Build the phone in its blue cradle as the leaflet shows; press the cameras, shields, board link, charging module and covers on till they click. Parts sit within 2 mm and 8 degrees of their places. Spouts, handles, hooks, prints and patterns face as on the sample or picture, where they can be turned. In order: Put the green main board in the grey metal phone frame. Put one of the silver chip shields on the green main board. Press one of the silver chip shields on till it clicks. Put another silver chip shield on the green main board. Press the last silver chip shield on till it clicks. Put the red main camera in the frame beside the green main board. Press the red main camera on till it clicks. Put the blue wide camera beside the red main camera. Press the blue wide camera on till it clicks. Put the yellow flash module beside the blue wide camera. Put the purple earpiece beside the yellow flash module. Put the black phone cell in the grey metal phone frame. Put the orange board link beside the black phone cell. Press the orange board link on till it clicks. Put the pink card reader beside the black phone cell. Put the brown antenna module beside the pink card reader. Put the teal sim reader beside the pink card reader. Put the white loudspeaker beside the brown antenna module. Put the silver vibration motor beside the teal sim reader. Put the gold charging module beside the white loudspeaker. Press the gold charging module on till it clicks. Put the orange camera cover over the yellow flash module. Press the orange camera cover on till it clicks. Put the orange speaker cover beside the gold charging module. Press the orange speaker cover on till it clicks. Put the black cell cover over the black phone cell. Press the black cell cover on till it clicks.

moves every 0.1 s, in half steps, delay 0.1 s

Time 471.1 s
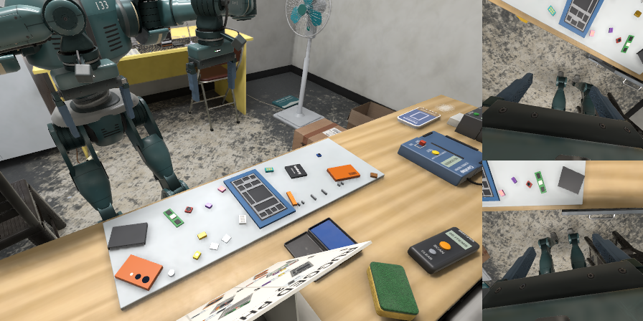C538 R423573378499600500425500433110e356528346 L481572421499600500425499433110e500528492

hold
B501501499
B503504498
B506509496
B509514495
B512519493
B515522491
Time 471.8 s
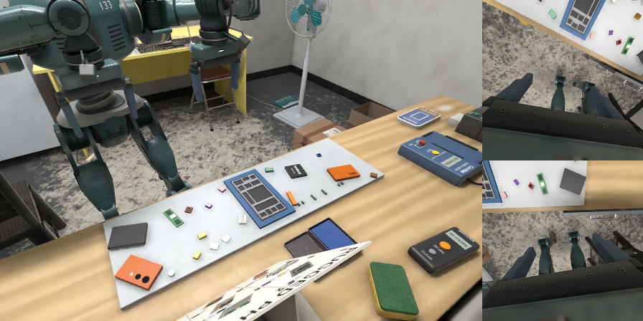C538 R426573378500600500425500434110e358528347 L484572420499600500425500434110e505528491

B517526489
B519529487
B521532486
B523534485
B524536485
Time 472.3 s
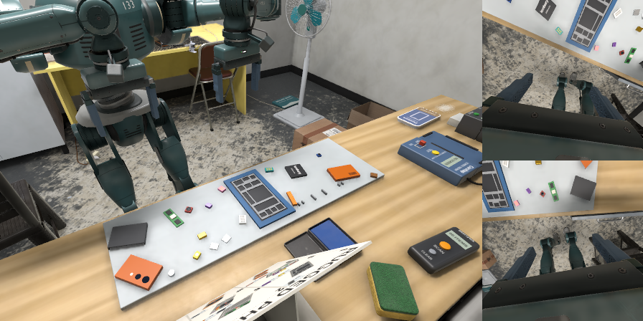C538 R438573379500600500422500437110e370528350 L498572418499600500422499437110e522528488

B525537484
B526538484
B526538483
B526538483
B525538484
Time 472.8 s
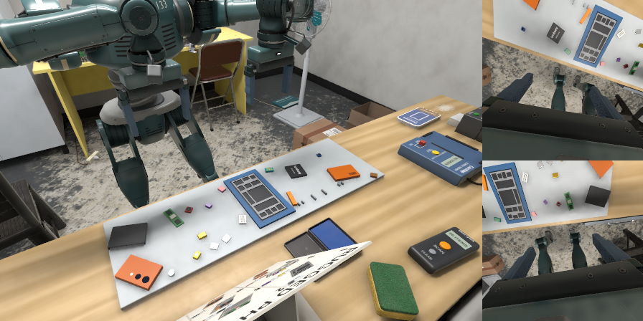C538 R457573378500600500419500442110e386528353 L519572413499600500419499442110e546528482

B524536485
B523534486
B521531486
B519529488
B517525489
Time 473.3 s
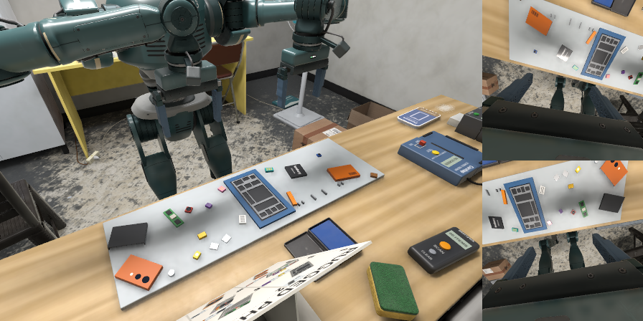C538 R475573376499600500415500447110e405528356 L539572408499600500415499447110e573528474

B514522491
B512518492
B509514494
B506509496
hold
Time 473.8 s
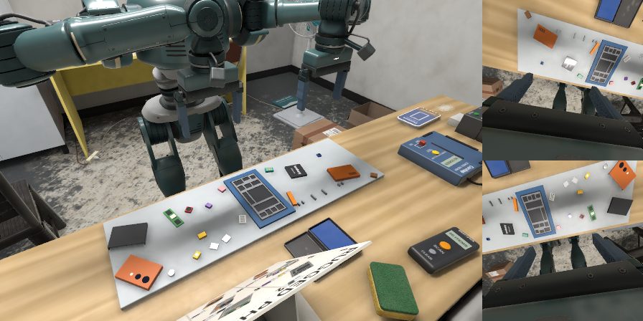C538 R484573375499600500414500449110e411528356 L549572405499600500414499449110e582528470

hold
hold
hold
hold
R487524494500496500460 L503512504500492500460
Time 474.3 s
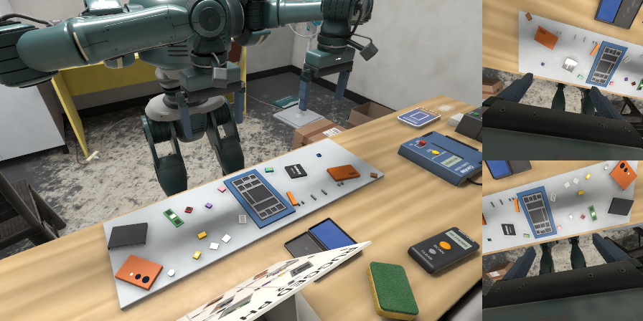C538 R484573375500600500414500450110e412528357 L549572404499600500414499450110e583528470

R472550484500494500460 L505524509500482500460
R458574476500492500460 L509538513500472500460
R451586472500488500460 L510544516500466500500
R445594471500488500460 L511548519500464500500
R446594470500488500460 L512548517500464500460
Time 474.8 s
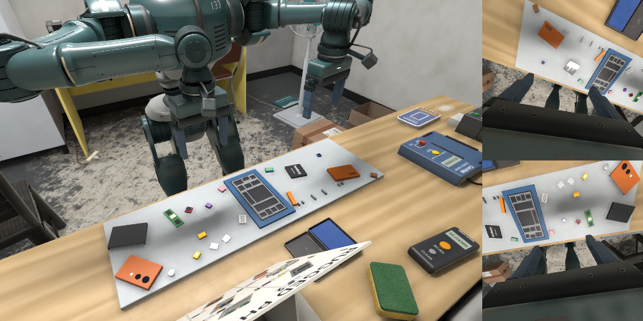C538 R475590370500600500418500443078e400538357 L551580407499600500426499432098e585532475

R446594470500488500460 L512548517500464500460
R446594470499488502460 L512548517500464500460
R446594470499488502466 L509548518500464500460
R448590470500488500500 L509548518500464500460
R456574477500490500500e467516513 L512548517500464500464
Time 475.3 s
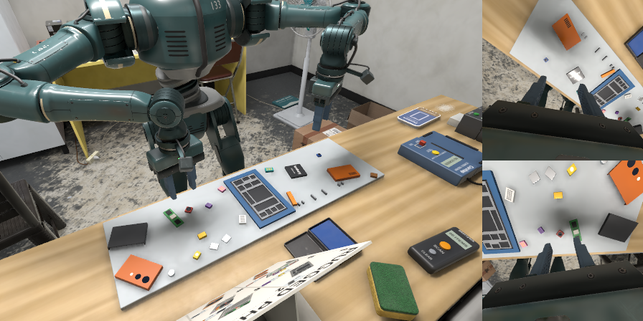C538 R461615362499600501425500434033e386547361 L554593412499600500453500412053e586538480

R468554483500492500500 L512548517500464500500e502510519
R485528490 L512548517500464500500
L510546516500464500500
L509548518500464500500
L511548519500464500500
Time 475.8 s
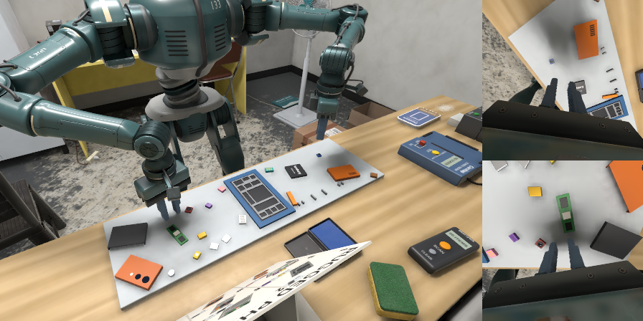C538 R455624359499600501428500431021e384548362 L557605416499600500485500401021e586542485

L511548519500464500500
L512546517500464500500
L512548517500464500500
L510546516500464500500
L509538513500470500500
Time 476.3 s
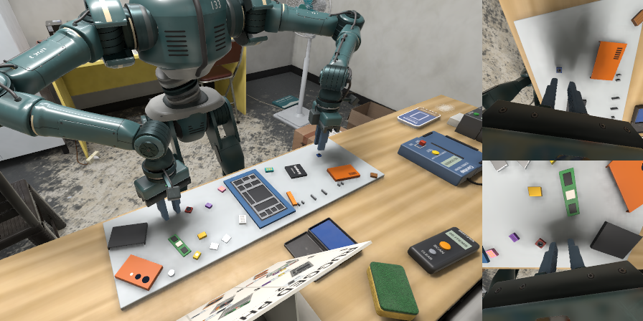C538 R455624359499600501428500431021e384548362 L560617420499600500515500401021e586545488

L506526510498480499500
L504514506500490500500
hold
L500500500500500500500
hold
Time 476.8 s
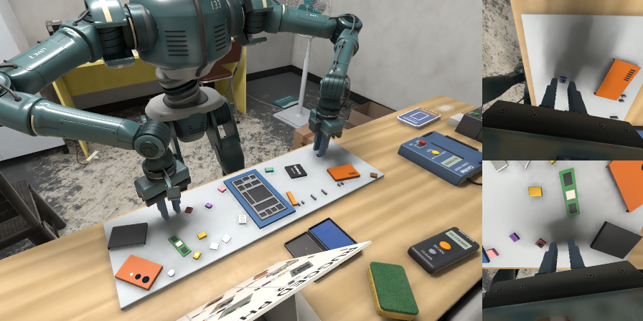C538 R455624359499600501428500431021e384548362 L561623423499600500531501405021e586547490

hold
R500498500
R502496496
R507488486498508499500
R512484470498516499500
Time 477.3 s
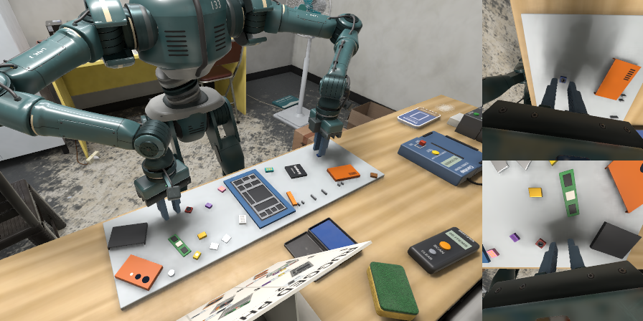C538 R456624358499600501427500431021e384548362 L561623423499600500531500405021e586547490

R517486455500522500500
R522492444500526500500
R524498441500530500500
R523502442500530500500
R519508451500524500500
